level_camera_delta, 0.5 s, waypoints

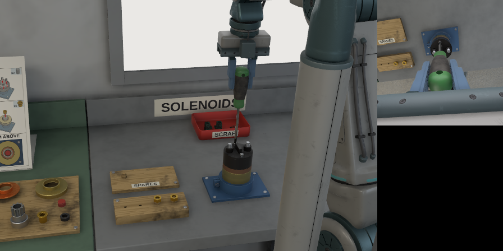R 133 450 1070, 0 100 0, 99 0 15, 31. Base. Camera 730, 1 47 88, 100 -3 0

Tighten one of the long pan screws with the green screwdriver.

R500503501500633500490 B500500500
